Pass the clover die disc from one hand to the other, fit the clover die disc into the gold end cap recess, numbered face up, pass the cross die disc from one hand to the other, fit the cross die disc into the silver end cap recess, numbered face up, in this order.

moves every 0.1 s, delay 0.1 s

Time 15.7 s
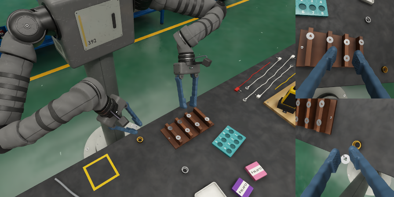C549 R491669361552585510452538421017e383649339 L542663381507576435413473458033e584622493

R490510499479484498500 L505511505510501488500e503491474
R490510499479484498500 L505511505510500488500e505481473
R491510499479485498500 L504510505509500489500e506471473
R491509499481486498500 L505508504508500491500e506466475
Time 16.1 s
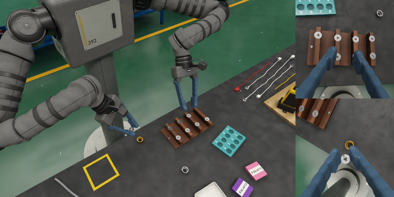C549 R487673361553585498470517406017e377645338 L543667383518581445410491457033e585617484

R492508499483488498500 L504506504506500493500e504470480
R494506500487490499500 L504505503505500495500e502477485
R496504500491493499500 Le501485490
L501502501502500498500
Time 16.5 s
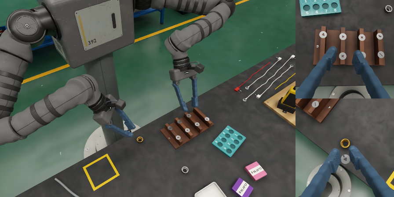C549 R485675361555583491480502402017e374644338 L544669384523583449410499457033e586610479

hold
hold
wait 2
R504502499e504497497
R509505498e509496494
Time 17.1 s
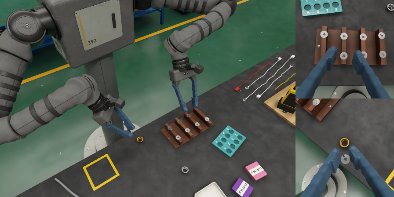C549 R485675360555583490483500402017e373643338 L545669384524583450410500457033e586608477

R519510497e518495492
R526513496501500501500e525497491
R527516495e526498492
R524517496e521498494
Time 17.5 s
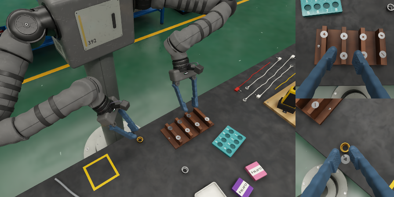C549 R489678360555583490483500402017e378642336 L544669384524583450410500457033e586608477

R515515497e512497496
R508512499e505497497
R503508499e501497498
hold
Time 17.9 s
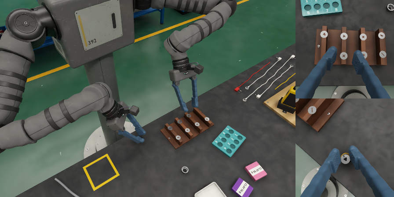C549 R495683358554583491483500402017e383642334 L545669384524583450410500457033e586608477

hold
hold
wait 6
R500500500500500500518
hold
